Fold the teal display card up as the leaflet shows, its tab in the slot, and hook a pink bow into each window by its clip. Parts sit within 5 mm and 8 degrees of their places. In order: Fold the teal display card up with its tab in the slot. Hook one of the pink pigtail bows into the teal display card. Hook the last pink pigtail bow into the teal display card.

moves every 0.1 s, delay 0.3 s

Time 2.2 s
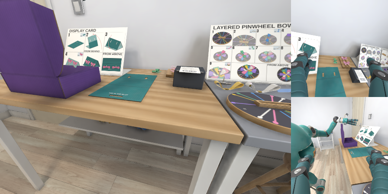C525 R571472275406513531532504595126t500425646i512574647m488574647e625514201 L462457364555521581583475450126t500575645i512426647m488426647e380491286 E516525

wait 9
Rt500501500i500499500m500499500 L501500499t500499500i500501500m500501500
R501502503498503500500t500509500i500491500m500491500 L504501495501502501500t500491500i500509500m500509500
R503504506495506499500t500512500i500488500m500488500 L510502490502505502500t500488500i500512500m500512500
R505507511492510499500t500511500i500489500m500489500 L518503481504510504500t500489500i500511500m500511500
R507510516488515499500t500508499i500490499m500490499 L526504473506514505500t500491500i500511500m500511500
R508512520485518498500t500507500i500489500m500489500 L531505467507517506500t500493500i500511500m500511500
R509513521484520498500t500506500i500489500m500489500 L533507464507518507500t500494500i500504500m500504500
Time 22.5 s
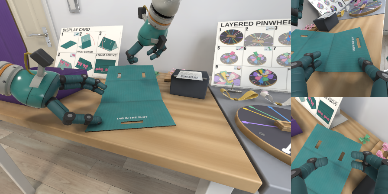C525 R498514359471571564579479558048t500467629i512532631m488532630e587452324 L471534314581548533517536408088t500553646i512448647m488448647e390514229 E476525

R484505517488479486500
R484504516488480486500 L500511499t500508499
R484504516488480485500
R483504517488479485500
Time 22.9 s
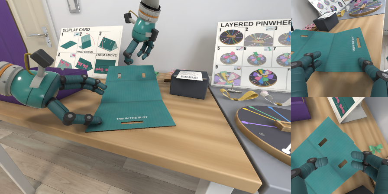C525 R491516365472587541552478583048t500467629i512532631m488532630e580447325 L471534314581548534517536408088t500553646i512448647m488448647e390514229 E476525

R483505516488479486500 L500511500
R485506515489481487500
R486505514490483488500
R488504513492485489500
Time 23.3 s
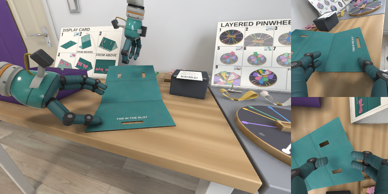C525 R485517371483597517520487597048t500467629i512532631m488532630e563448329 L471534314581548534517536408088t500553645i512448647m488448647e390514229 E476525

R490504511494487491500
R494503508496491494500
hold
hold
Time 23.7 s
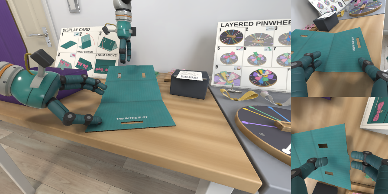C525 R479519376498600500495500600048t500467629i512532631m488532630e540454328 L471534314581548533517536408088t500553645i512448647m488448647e390514229 E476525

hold
hold
R499506502
R499512501
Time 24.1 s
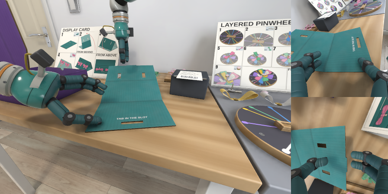C525 R478519377502600497489503599048t500467629i512532631m488532630e530457326 L471534314581548533517536408088t500553645i512448647m488448647e390514229 E476525

R500518500
R501520498
R501514493
R501506488
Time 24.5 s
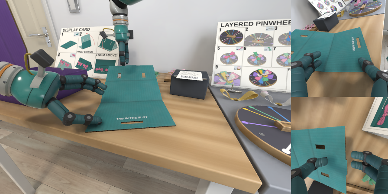C525 R478523377502600498489503599048t500467629i512532631m488532630e529458326 L471534314581548534517536408088t500553645i512448647m488448647e390514229 E476525

R502495487
R501486486500500501500 Lt500508500
R501477485
R501471482
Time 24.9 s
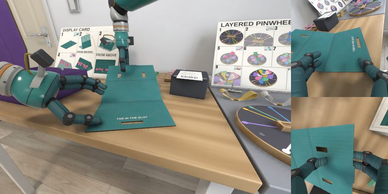C525 R479527373502600498489502599048t500467629i512532631m488532630e534460327 L471534314581548533517536408088t500553645i512448647m488448647e390514229 E476525

R502467477500500500500
R503466472e519473498
R503467466
R504470462500500500500
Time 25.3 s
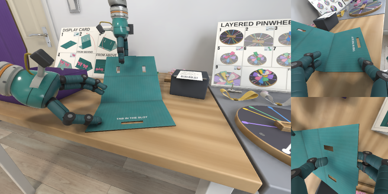C525 R479516366501600498489502599048t500467629i512532631m488532630e542452328 L471534314581548533517536408088t500553646i512448647m488448647e390514229 E476525

R504474460
R504479458i500500499
R504484457500500499500
R504489457
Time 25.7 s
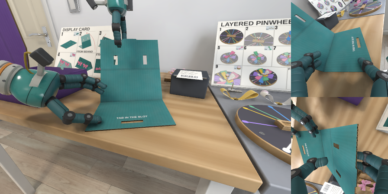C525 R481502351500600500489500599048t500467629i512532631m488532630e550441327 L471534314581548533517536408088t500553646i512448647m488448647e389514229 E476525

R504494460501500500500m500499500e509489496 Lt500508499
R504500463502500500500m500499501e506489496
R503506468502500500500i500499500e503492497
R502511471502499500500
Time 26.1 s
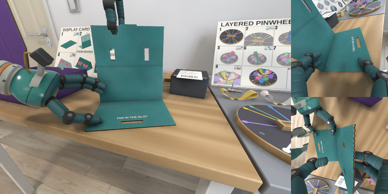C525 R483496332501600501490499599048t500467629i512532630m488532630e556435326 L471534314581548533517536408088t500553646i512448647m488448647e389514229 E476525

R503517474503499500500m500498500 Lm500496499
R502520477504500501500 Lm500493499
R502524480504500501500i500498500 Lt500510499m500492499
R502527483504500500500 Li500498499m500490499
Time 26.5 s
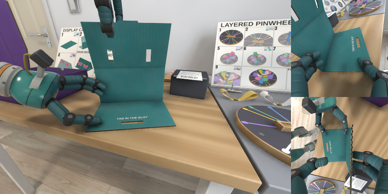C525 R484499318500600506489494599049t500467629i512533630m488533631e558432324 L471534314581548534517537409084t500552645i512449647m488453647e390515228 E476525

R502530487504500500500m500498500 Lt500511499m500489499
R503531491503500500500m500498500 Lm500489499
R508525496503500500500e499507503 Lt500512499m500488499
R515518500e510503502 Lm500488498
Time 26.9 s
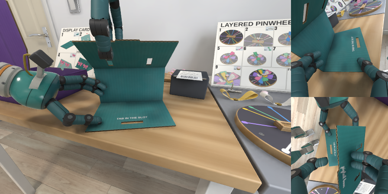C525 R485508310499599513489487598048t500467629i512532630m488532631e556433325 L471534314581547534517537409083t500551645i512449647m488453647e389515228 E476525

R523510503 Lt500512499m500488498
R528505504500500500500 Lt500512499
R524502504i500501500 Lt500512499m500491499
R517501503 Lt500512499m500493499
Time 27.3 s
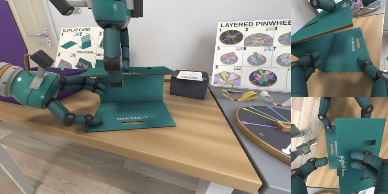C525 R490517308499599517489483598047t500467629i512531630m488531630e555436326 L471535314581548534517536408087t500552645i512447646m488449647e390515229 E476525

R509501503 Lm500495500
Lm500497500
R500501501 Lt500507499i500502500m500499500
Rm500500501 Lt500497501i500505501m500506501
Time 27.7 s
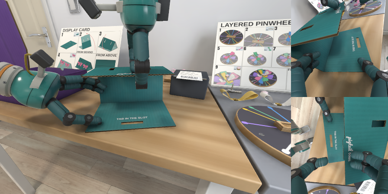C525 R499517309499598518489482598047t500467629i512531630m488531630e565437325 L471534314581548534517536408091t500553646i512447646m488443646e390515229 E476525

Lt500489500i500510501m500511501
Rm500501500 L500509500t500483500i500513501m500516501
Rm500501500 L500506501t500503500i500497500m500501500
L500501502t500509500
Lt500515499
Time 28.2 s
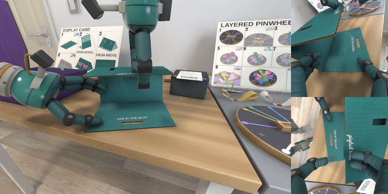C525 R499517309499598518489482598047t500467629i512532630m488531631e566437325 L471535314581548533516536408085t500551646i512451647m488447647e390515229 E476525

L500501499t500514499
Lt500512499
Rm500501501 Lt500511499
R500500500 L500500500500500500500t500511499i500499500
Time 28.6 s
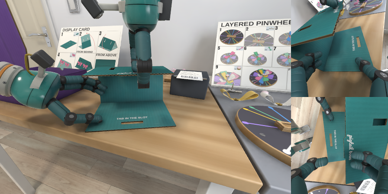C525 R499517309499598517489483598047t500467629i512532630m488531630e566437325 L471535314581548534516537409081t500547646i512450647m488449647e390514228 E476525

hold
hold
hold
Lt500504500
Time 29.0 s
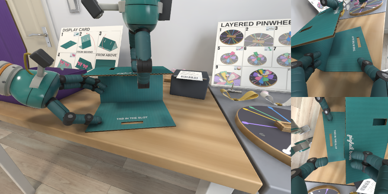C525 R499517309499598517489483598048t500467629i512532630m488532630e566437325 L471534314581548535517538409089t500554645i512449647m488448647e389514228 E476525

Lt500501500i500501500m500501500
L496501497t500488501i500509500m500510500
L489500493500500500500t500486500i500511500m500511500
L481495485498500501500i500511500m500511500
L477490475496501502500t500493500i500511500m500511500
L478485468494501506500t500496500i500505500m500505500
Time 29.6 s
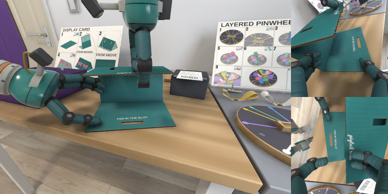C525 R499517309499598517489483598048t500467629i512532630m488532631e566437325 L470534314581548534516537409089t500555646i512450647m488450647e389514228 E476525

L482480464492501510500t500496500i500505500m500505500
L487472473488502514500i500503500m500503500
L490464486484502518500t500495500
L493460497483502520500t500495500
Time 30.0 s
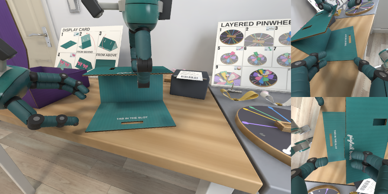C525 R500517309499598517489483598048t500467629i512532630m488532631e566437325 L461530304578553531515533407063t500543646i512463647m488463647e382508220 E476525

L495460502482502521500t500499500i500502500m500502500
L501466506482502522500t500493499i500507499m500507499
L508472512482502522500t500498500i500501500m500501500
L513479516483502521500m500499500
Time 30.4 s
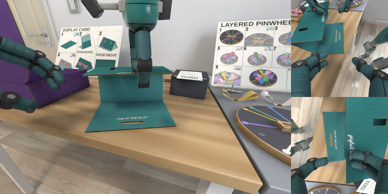C525 R499517309499598517489483598048t500467629i512532630m488532631e566437325 L456516296562576516506516402056t500538646i512465647m488465647e376489228 E476525

L515482518484502521500i500497500e543462554
Rm500499500 L515487525486501518500e545459546
L515493533489501514500e547461538
L515499539492501510500e550465532
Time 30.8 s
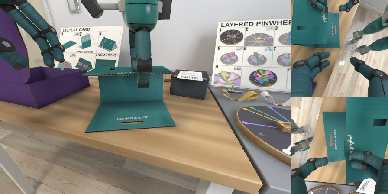C525 R499517309499598517489483598048t500467629i512532630m488532631e566437325 L457505300535593492503491400050t500534645i512468647m488468647e388473253 E476525

L515501542494500508500e555472528
L513503540496500507500e557481525
L512505536497501506500e557492520
L512506530497501505500
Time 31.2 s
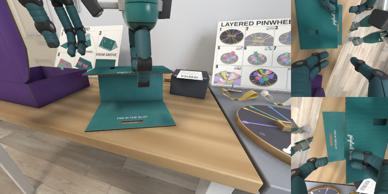C525 R499517309499598517489483598048t500467629i512532630m488532631e566436325 L463501313514596474505474404052t500535646i512466647m488466647e408456271 E476525

L514512520498500503500
L515519510499500502500
L512519504
L508514502
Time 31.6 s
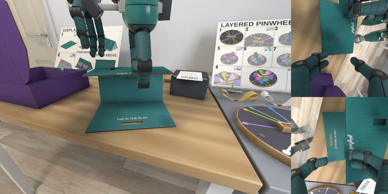C525 R499517309499598517489483598048t500467629i512532630m488532631e566437325 L468502328505594467507467406052t500535646i512466647m488466647e434452280 E476525

L504507501501500500500
hold
hold
L500501500
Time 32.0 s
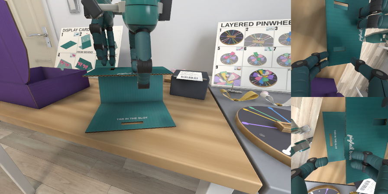C525 R499517309499598517489483598048t500467629i512532630m488532631e566437325 L474509331503594466508466406052t500535646i512466647m488466647e443456282 E476525

L500505500
L499509500
L499513500
R500500500 L499516498499500500500
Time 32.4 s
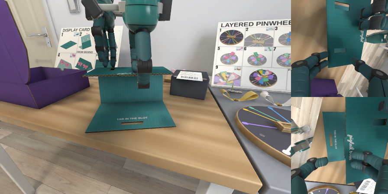C525 R499517309499598517489483598048t500467629i512532630m488532631e566437325 L474510331503594467508467406052t500535646i512466647m488466647e443456282 E476525

R501497500 L500515493
R504492501m500501500 L501512488501500500500
R513484505 L501511486504500501500
R523478509 L501511485507500501500
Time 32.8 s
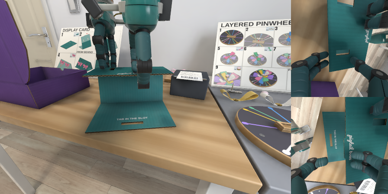C525 R499517309499598517489483598047t500467629i512532630m488531630e566437325 L474515331503594466508466406052t500535646i512466647m488466647e442459282 E476525

R535478516 L501511485510500501500
R543482521 L501512485512500501500
R546484524 L500513485514500501500
R545485523 L500514487513500501500
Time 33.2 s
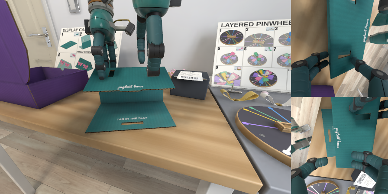C525 R505511311499598517489483598048t500467629i512532630m488532631e575434322 L474520325502596471508471405052t500535645i512466647m488466647e432460280 E476525

R536488518 L500512490511500500500
R526492513 L500509494508500500500
R513496508501500499500 L500505497504500500500
R504498503
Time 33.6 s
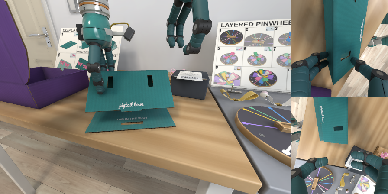C525 R524504320498599517489483598048t500467629i512532630m488532631e599436312 L474525319500600490508490401053t500535645i512466647m488466647e418460276 E476525

hold
hold
hold
hold
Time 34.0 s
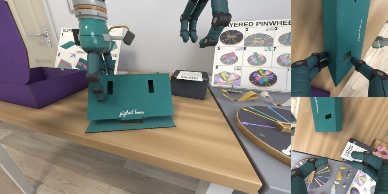C525 R531501324499598517488483598048t500467629i512532630m488532631e606437307 L475527317500600497508497400053t500536645i512466647m488466647e415460274 E476525

L500503500502500500500
L500504499503500500500t500499500i500501500
L500505499504500501500
L500506498504500501500e496497498
